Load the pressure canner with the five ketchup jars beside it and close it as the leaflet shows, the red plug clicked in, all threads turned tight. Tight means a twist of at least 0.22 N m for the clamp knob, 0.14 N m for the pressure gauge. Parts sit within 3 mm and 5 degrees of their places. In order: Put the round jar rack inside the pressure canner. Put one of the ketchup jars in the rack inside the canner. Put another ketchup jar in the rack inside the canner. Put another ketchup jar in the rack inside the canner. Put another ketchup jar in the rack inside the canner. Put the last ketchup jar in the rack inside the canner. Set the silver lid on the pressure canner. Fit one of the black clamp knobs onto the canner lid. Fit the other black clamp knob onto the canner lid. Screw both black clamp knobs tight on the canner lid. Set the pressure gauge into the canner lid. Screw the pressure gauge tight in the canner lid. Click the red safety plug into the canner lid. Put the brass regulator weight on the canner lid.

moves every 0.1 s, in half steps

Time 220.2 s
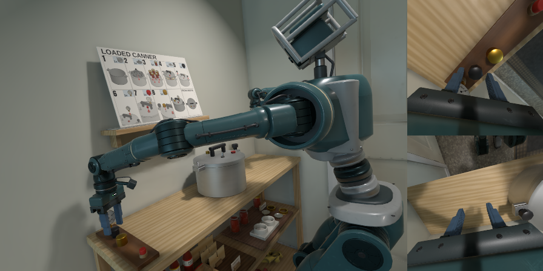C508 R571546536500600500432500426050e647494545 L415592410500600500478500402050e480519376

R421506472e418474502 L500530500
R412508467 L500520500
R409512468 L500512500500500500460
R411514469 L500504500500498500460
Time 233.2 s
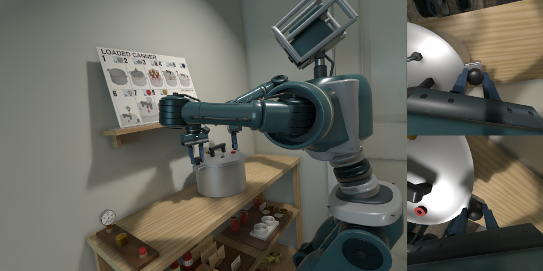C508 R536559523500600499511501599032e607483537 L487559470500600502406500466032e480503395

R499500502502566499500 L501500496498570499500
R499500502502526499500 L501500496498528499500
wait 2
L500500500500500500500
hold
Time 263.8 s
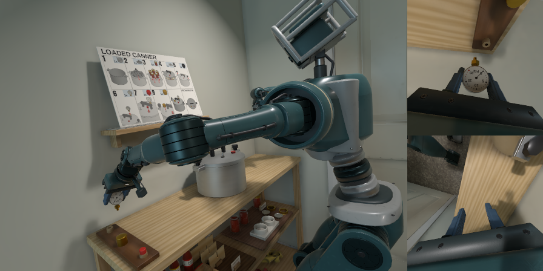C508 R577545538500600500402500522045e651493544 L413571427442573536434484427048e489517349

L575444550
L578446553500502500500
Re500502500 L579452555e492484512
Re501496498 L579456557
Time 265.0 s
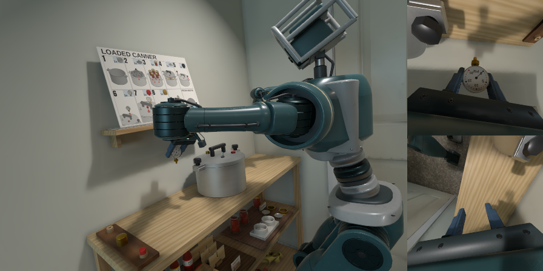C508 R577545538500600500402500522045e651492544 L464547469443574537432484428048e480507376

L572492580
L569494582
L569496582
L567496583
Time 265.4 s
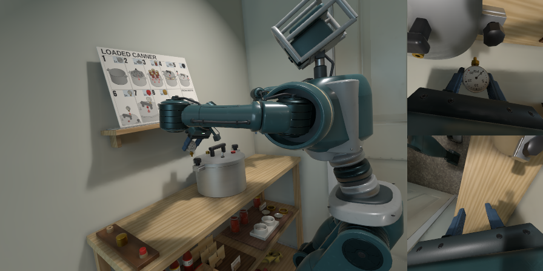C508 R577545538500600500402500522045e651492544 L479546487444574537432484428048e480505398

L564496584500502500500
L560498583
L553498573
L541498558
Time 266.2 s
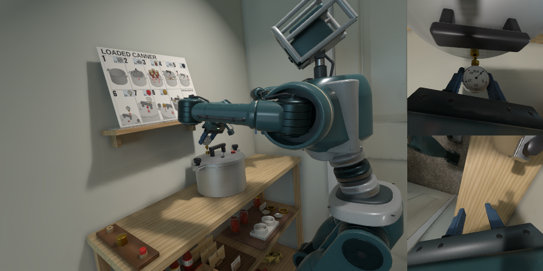C508 R577545538500600500402500522045e651492544 L496545510444574537431484429048e489504424

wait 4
L500500500
hold
hold
L500502500
L500504500
L502506501502500499500
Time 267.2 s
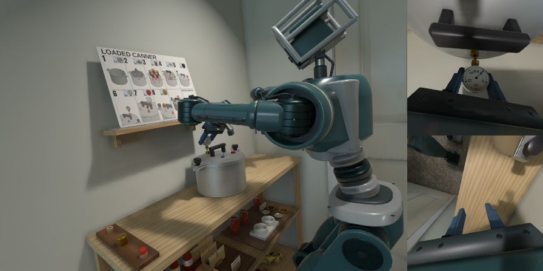C508 R577545538500600500402500522045e651492544 L496546510444574538431485429048e489504424

L502508499
L501508498
L500510500
L500510500
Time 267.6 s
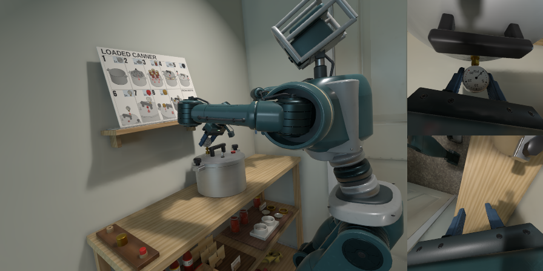C508 R577545538500600500402500522045e651492544 L496547510445574538431486429048e489505424

L500508500
L500504500
hold
L500504500
hold
hold
L500500500
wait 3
L500500500500500500514
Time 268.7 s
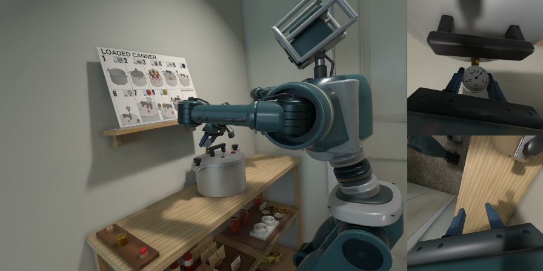C508 R577545538500600500402500522045e651492544 L496548510445574538431486429048e489505424

hold
hold
hold
hold
hold
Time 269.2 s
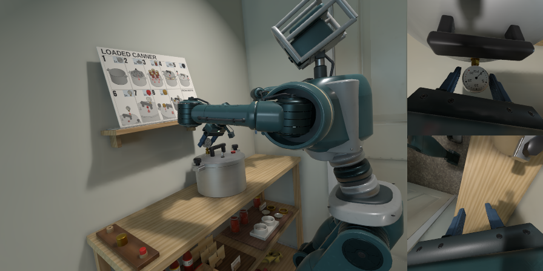C508 R577545538500600500402500522045e651492544 L496548510445574538431486429062e489505424

L508490494
L516480488
L522474482502500501500
L522474477502500499500
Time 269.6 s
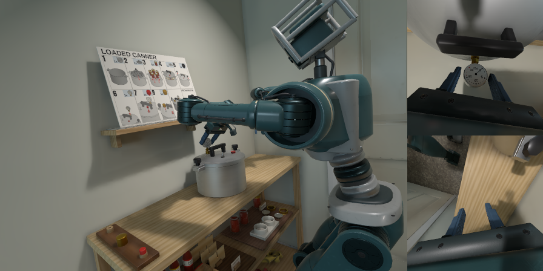C508 R577545538500600500402500522045e651492544 L499545508445574539431486429062e489503423

L515482471504498493500
L509494465507496490500
L504506459510496486500
L500512458510498486500
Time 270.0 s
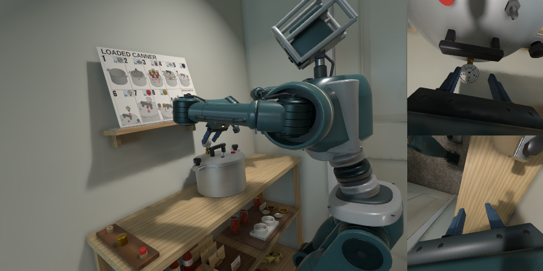C508 R577545538500600500402500522045e651492544 L501542502448575541432493427062e486504416

L499510470507498490500
L496506484504498493500
L484510491
L470512495
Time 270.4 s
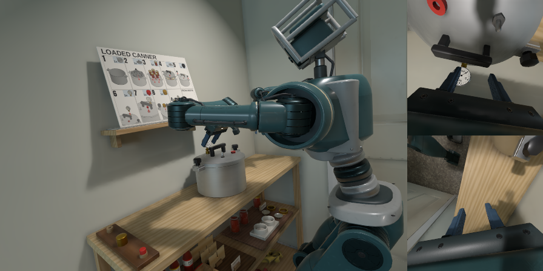C508 R577545538500600500402500522045e651492544 L500545496453576545432501426062e483506410

L461510497
L460506500
L465502506
L469500512
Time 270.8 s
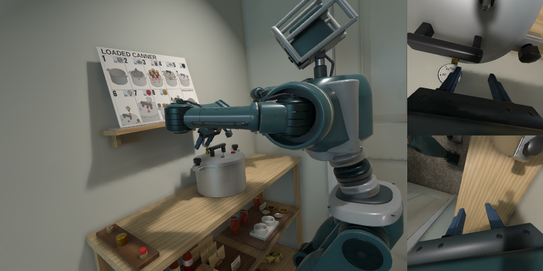C508 R577545538500600500402500522045e651492544 L492546496453576545432501426062e482507406

L471500514
L475500513
L494498500
L514496488
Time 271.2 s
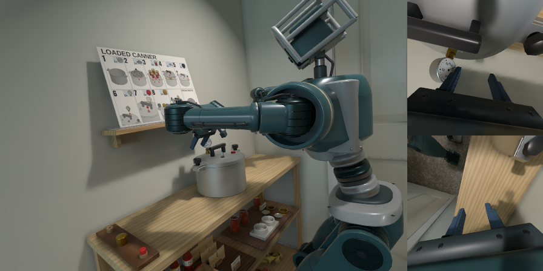C508 R577545538500600500402500522045e651492544 L487546497453576544432501426062e481508405

L533494481
L545494482
L550494492
L550494507
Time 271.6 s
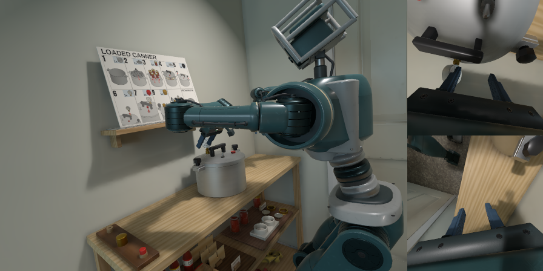C508 R577545538500600500402500522045e651492544 L495545494453576545433501426062e482506407

L542498525
L532500539500500500500
L517502528
hold
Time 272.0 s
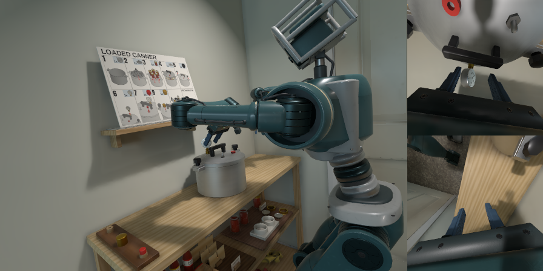C508 R577545538500600500402500522045e651492544 L503545501453576544433501426062e485506416

hold
hold
L493504517
L486508531
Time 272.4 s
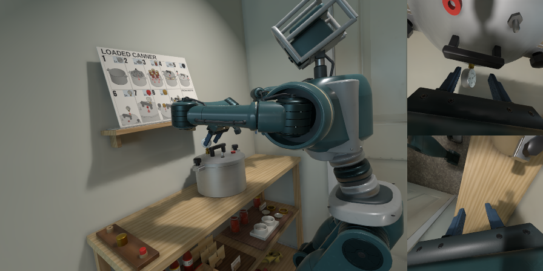C508 R577545538500600500402500522045e651492544 L503545501453576545433501426062e485506416

L486508527
L490506512
L491502495
L491500483
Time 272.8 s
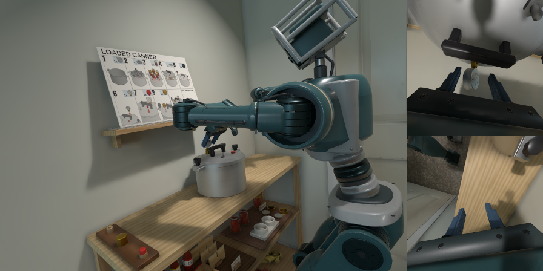C508 R577545538500600500402500522045e651492544 L500546505453576545433501426062e485507417

L494500473
L496500465
L486500464
L476500470
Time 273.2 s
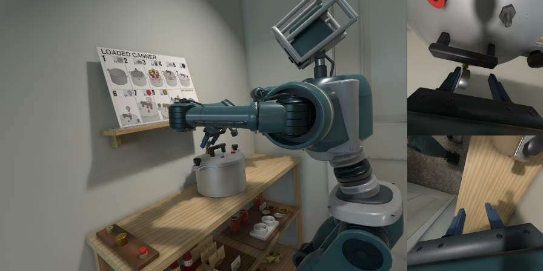C508 R577545538500600500402500522045e651492544 L499546499453576545432501426063e483507411

L468500480
L467502490
L468502503
L469500514
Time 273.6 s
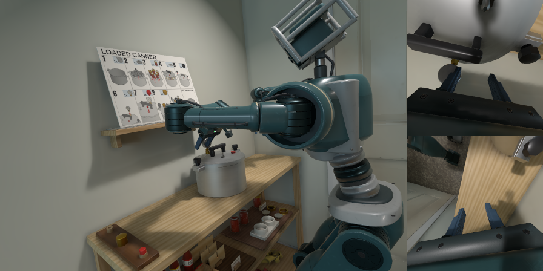C508 R577545538500600500402500522045e651492544 L493547495453576545432501426062e481507405

L470500516
L476500511
L494498500
L516496488
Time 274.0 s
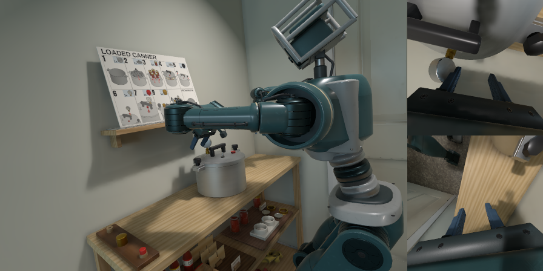C508 R577545538500600500402500522045e651492544 L487546497453576545432501426062e481508405

L535494481
L545494482
L550494492
L548494506
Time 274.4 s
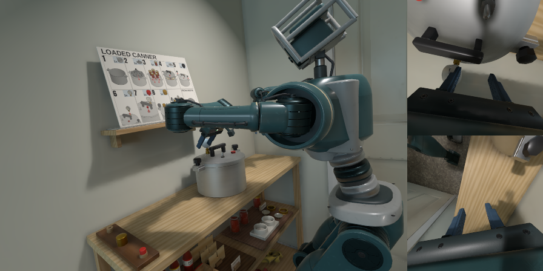C508 R577545538500600500402500522045e651492544 L496545494453576545432501426062e482506407

L541498525
L531502541
L509506545
L493508538
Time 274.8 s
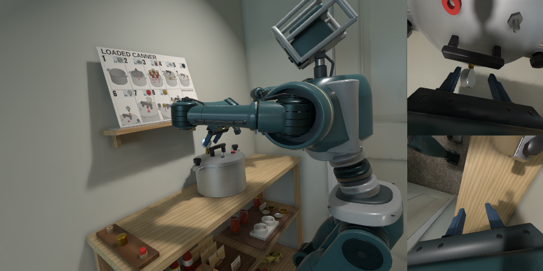C508 R577545538500600500402500522045e651492544 L503545502453576544433501426062e485506416

L486508525
L488506511
L490502497
L493500483
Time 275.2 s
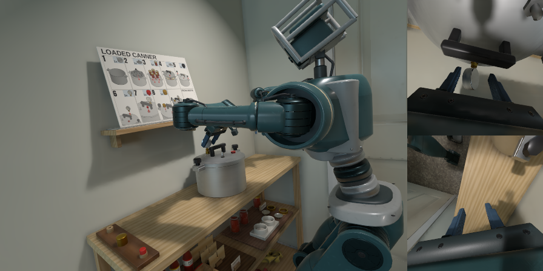C508 R577545538500600500402500522045e651492544 L500547505453576545433501426062e485507417

L494500471
L494500465
L486500464
L476500470
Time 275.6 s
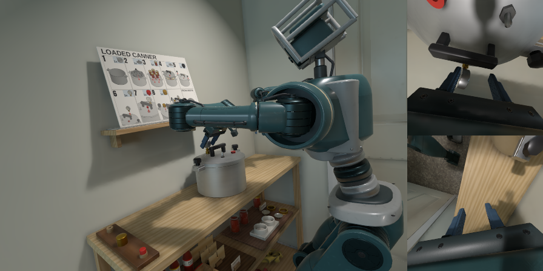C508 R577545538500600500402500522045e651492544 L499547498453576545432501426063e483507411

L468500480
L467502492
L467502505
L469500512
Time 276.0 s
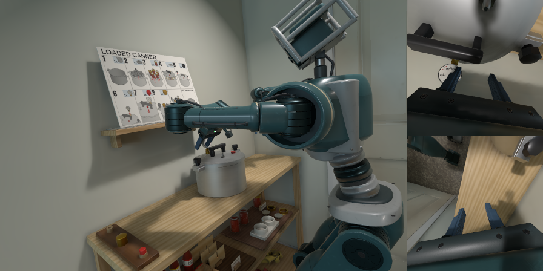C508 R577545538500600500402500522045e651492544 L492547496453576545432501426062e481507406

L471500514
L476500511
L494498500
L514496488
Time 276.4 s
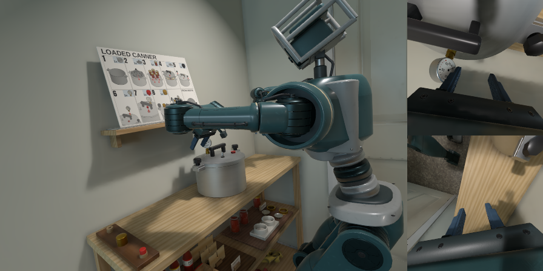C508 R577545538500600500402500522045e651492544 L487547497453576545432501426062e481508405

L534494483
L545494482
L550494492
L549494504
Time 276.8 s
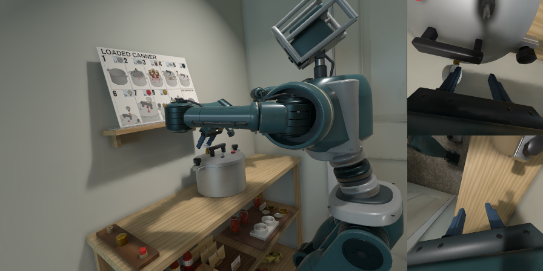C508 R577545538500600500402500522045e651492544 L496545494453576545432501426062e482506407

L541498525
L532500539
L518502529
hold
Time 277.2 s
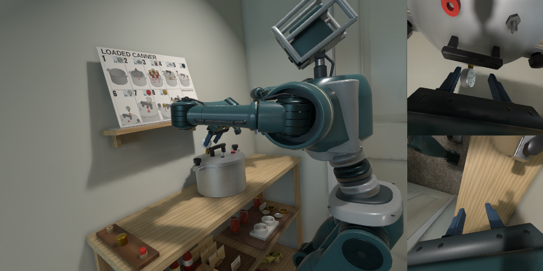C508 R577545538500600500402500522045e651492544 L503545501453576544433501426062e485506416

hold
hold
L493504517
L486508531
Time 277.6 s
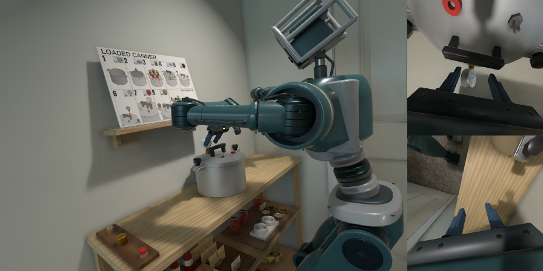C508 R577545538500600500402500522045e651492544 L503545502453576545433501426062e485506416

L486508525
L488506511
L490502497
L493500483
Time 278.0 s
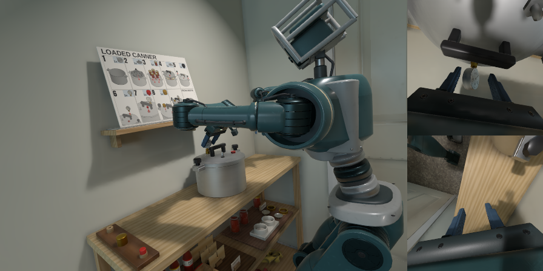C508 R577545538500600500402500522045e651492544 L500547505453576545433501426062e485507417

L494500471
L494500465
L485500466
L476500470
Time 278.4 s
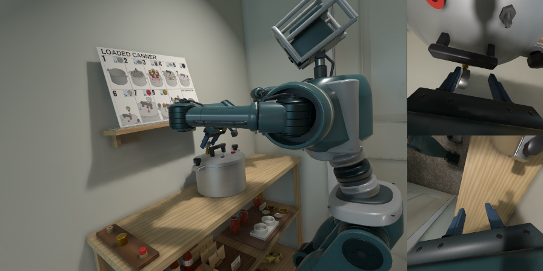C508 R577545538500600500402500522045e651492544 L499547498453576545432501427063e483507411

L468500480
L466502490
L468502503
L469500512
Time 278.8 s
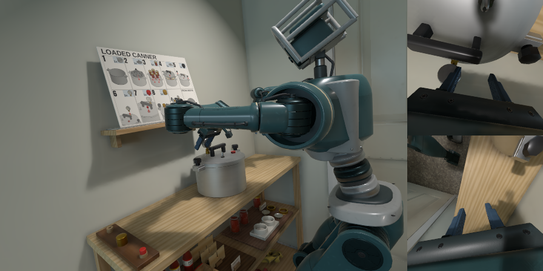C508 R577545538500600500402500522045e651492544 L492547495453576545432501426062e481508405

L470500516
L475500513
L496498501
L516496488
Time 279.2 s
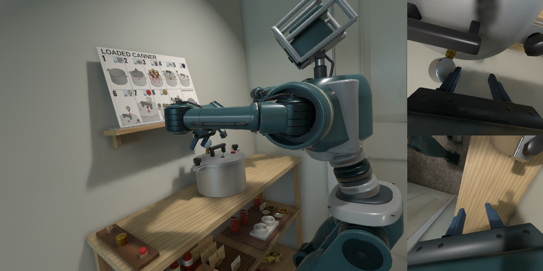C508 R576545538500600500402500522045e651492544 L487547498453576545432501426062e481508405

L533494481
L545494482
L550494492
L548494506
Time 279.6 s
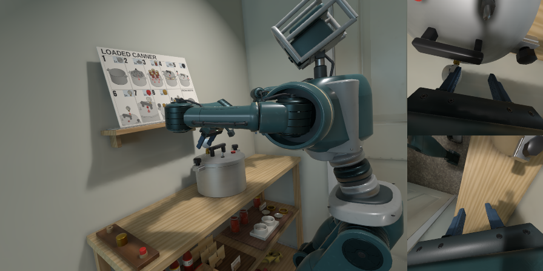C508 R577545538500600500402500522045e651492544 L496545494453576545432501426062e482507407

L541498525
L531502541
L510506543
L493508538
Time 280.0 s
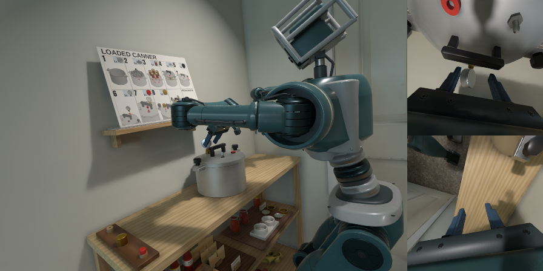C508 R577545538500600500402500522045e651492544 L503546502453576544433501426062e485506416

L486508525
L488506511
L490502497
L492500485
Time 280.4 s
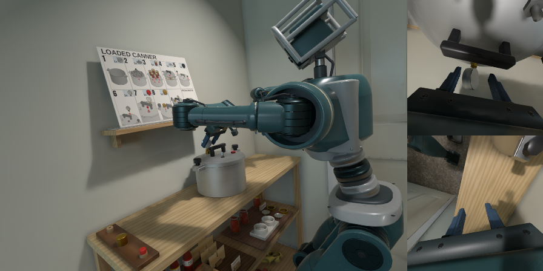C508 R577545538500600500402500522045e651492544 L500547505453576545433501426062e485507417

L494500471
L494500465
L486500464
L476500470
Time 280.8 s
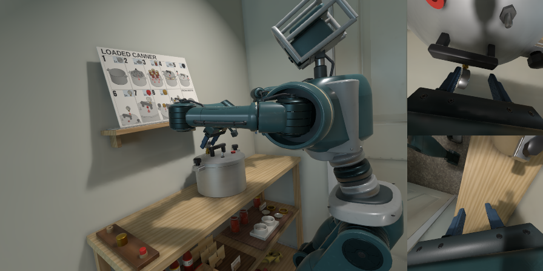C508 R577545538500600500402500522045e651492544 L499547498453576545432501427063e483507411

L468500480
L467502490
L468502503
L469500512
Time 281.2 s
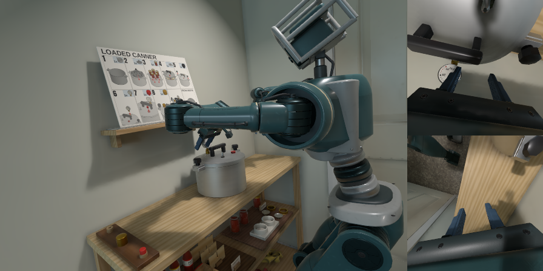C508 R577545538500600500402500522045e651492544 L492547496453576545432501426062e481508405

L470500516
L475500513
L494498500
L516496488
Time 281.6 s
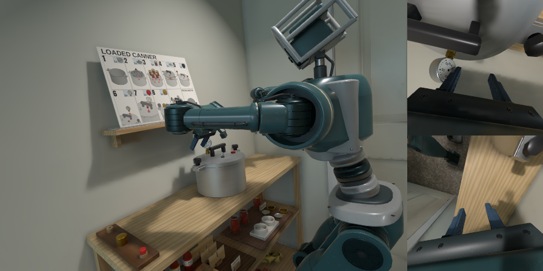C508 R577545538500600500402500522045e651492544 L487547498453576545432501426062e481508405

L535494481
L545494482
L550494492
L549494504
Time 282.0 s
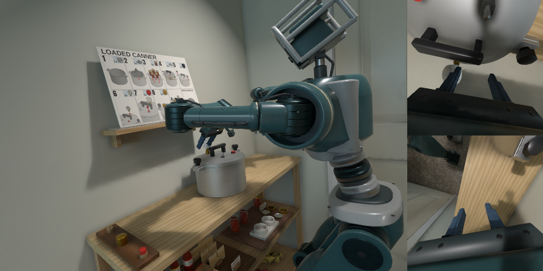C508 R577545538500600500402500522045e651492544 L496546494453576545432501426062e482507407

L541498525
L532500539
L517502528
hold
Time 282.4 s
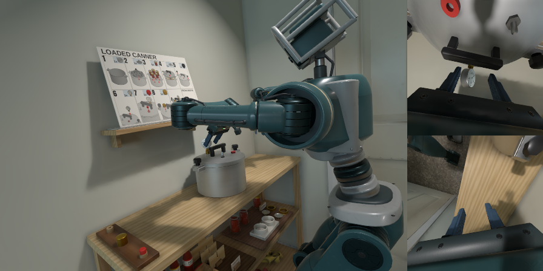C508 R577545538500600500402500522045e651492544 L503545501453576544433501426062e485506416

L500500500
hold
L499500504
L493504517
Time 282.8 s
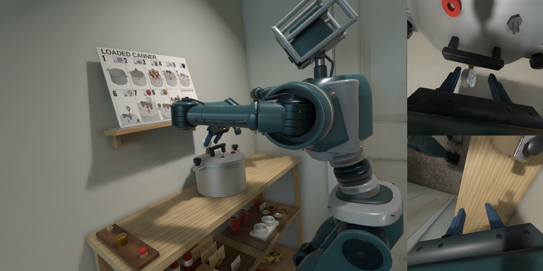C508 R577545538500600500402500522045e651492544 L503545501453576545433501426062e485506416

L487508528
L487508523
L490506512
L490502497
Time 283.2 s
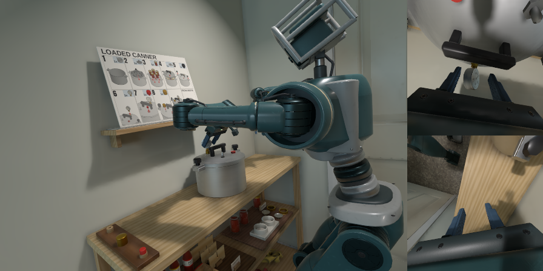C508 R577545538500600500402500522045e651492544 L501547505453576545433501426062e486507418

L490502484
L494500473
L496500465
L486500464
